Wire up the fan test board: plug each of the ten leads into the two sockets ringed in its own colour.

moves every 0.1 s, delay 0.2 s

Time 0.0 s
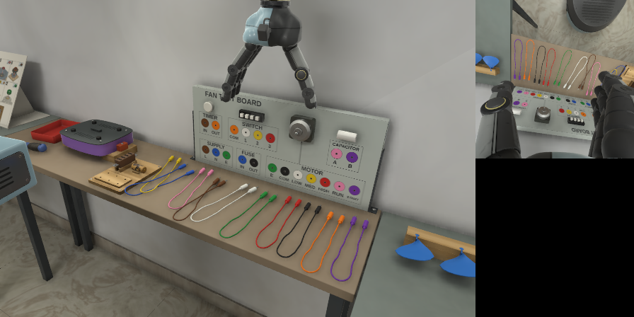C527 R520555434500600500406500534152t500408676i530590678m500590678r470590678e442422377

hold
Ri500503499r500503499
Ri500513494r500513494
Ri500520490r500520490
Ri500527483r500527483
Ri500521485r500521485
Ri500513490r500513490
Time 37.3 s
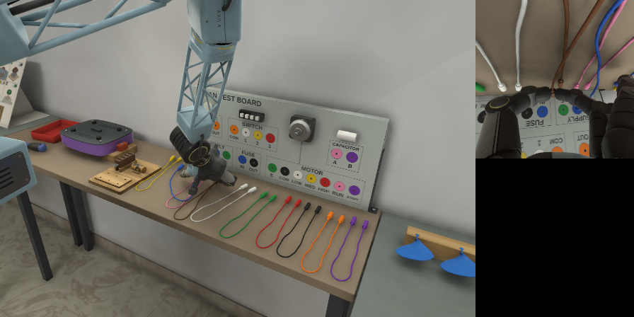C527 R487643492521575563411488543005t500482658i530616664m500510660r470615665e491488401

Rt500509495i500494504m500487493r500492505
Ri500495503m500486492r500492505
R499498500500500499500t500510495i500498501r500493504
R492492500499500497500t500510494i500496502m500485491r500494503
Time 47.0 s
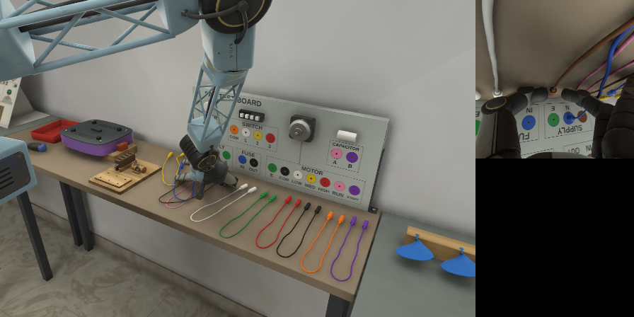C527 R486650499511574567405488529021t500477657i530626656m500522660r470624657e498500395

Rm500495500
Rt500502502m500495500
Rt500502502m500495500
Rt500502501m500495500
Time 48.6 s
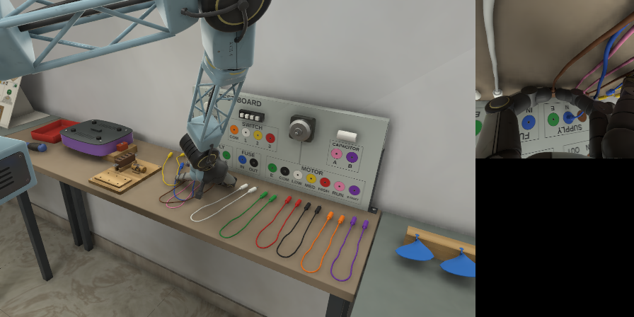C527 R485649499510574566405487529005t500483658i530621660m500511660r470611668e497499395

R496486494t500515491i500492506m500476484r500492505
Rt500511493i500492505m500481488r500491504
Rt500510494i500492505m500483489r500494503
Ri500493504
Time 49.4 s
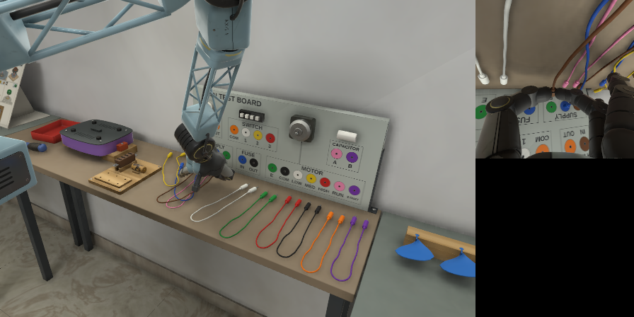C527 R483641496511574566405488529004t500483658i530602673m500510661r470595677e495491393

R492458511508502496500e493478494
R490449515510503495500e492475493
R490447515510503495500t500512493i500499500m500482488r500501499e491475493
R490446516510503494500t500514492m500479486e489474496
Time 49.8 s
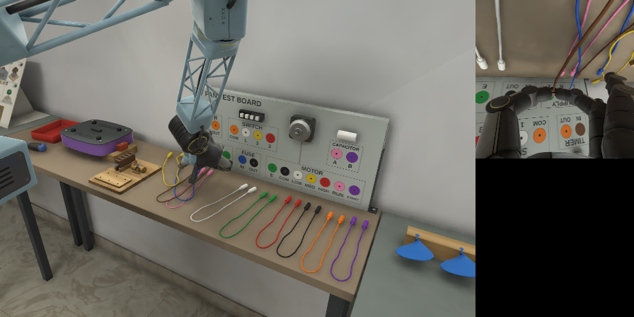C527 R482631499515569571405489531004t500483658i530600675m500510661r470594677e494485392

R490446516510503494500t500516491i500499500m500476483e488475497
R491445517511503494500t500517489i500497501m500473480e488475498
R493445517510503495500t500519488m500470478e486476499
R493446518510503495500t500521486i500497501m500468475e485476500
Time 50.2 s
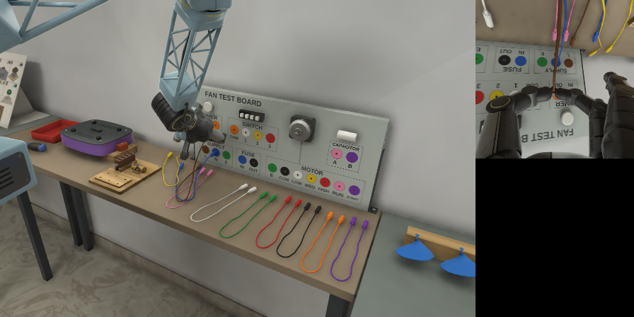C527 R478609505523558578406492534004t500483659i530598675m500511661r470594676e489474390

R494446519509502494500e484476500
R495446519509502494500e483476501
R496447520509502494500e483476501
R496447520508502495500t500519487m500470477r500499500e481476502
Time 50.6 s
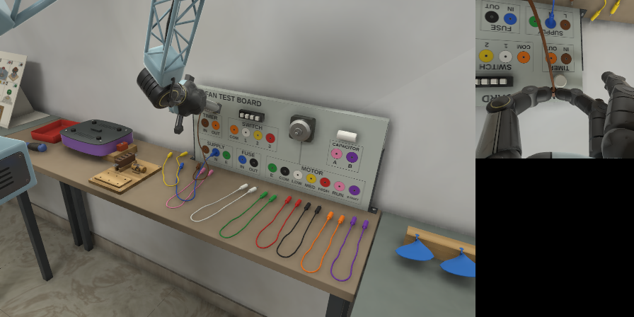C527 R475586512530545584407494536004t500483659i530595676m500511662r470595676e483463389

R497447521508502495500i500499500m500471478e480476501
R497446521508502495500t500517489i500499501m500474481r500499501e480477501
R497447520508502494500t500513491i500498501m500478485r500498501e480479501
R497446521508502494500t500510494m500483489e481480501
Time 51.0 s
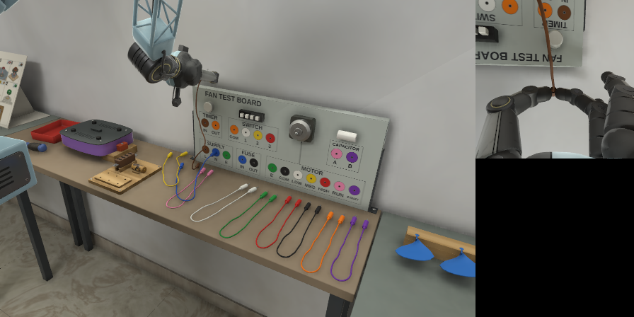C527 R474564521535533588408497539004t500483659i530594676m500511662r470594676e475453390

R498447521508502495500i500499500r500499500e481481501
R498447519507501495500i500501500r500501500e480480499
R499447512505501496500i500502499e476476492
R500447505r500502499e473472485
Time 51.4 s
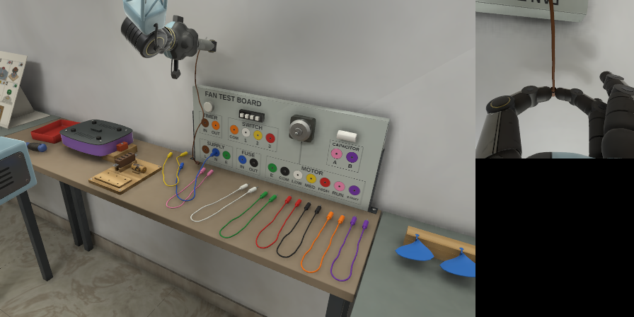C527 R473539530540519590409499541004t500483659i530592677m500510662r470592677e464442390

R501450499e471470480
R503455496e471472479
R505460495500501500500e472476480
R505463494
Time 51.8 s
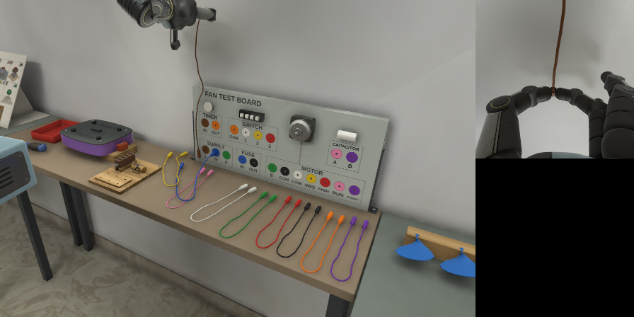C527 R473520532541515590409500542004t500483659i530594676m500510662r470594676e456433384

R506468493
R506473492500501500500
R508478490
R509482489500501500500e485490485
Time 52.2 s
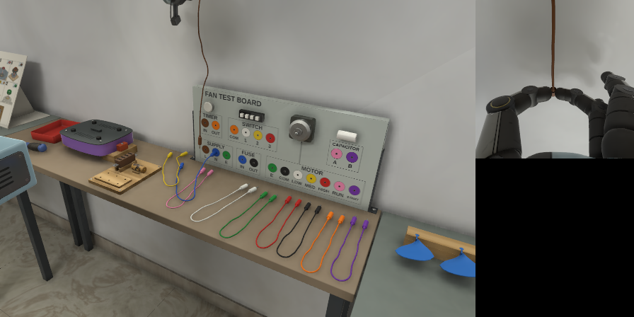C527 R475504530542515589410500543004t500483659i530594676m500510662r470594676e442422375

R511486487500501500500e490493486
R511490487499502500500e491494487
R512495486e493495488
R512498485499502500500e495496489
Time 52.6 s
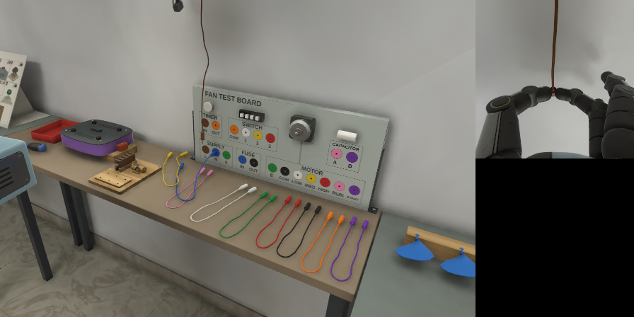C527 R479497526543515589410500544004t500483659i530594676m500510662r470594676e438419371

R513501484e497497490
R512503484500502501500
R511505486
R510507488500501500500
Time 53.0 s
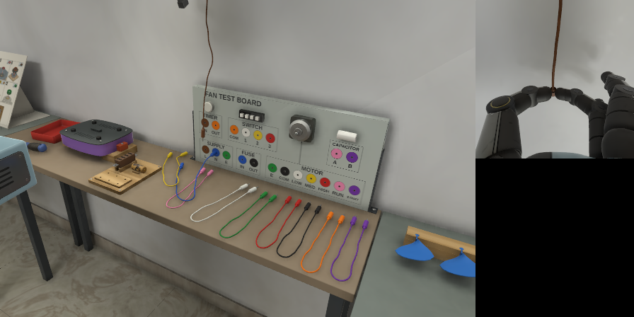C527 R484496519546517587411501546004t500483659i530594676m500510662r470594676e435417366

R509512489499501500500
R509515489
R507518491499501500500e514507498
R507521492
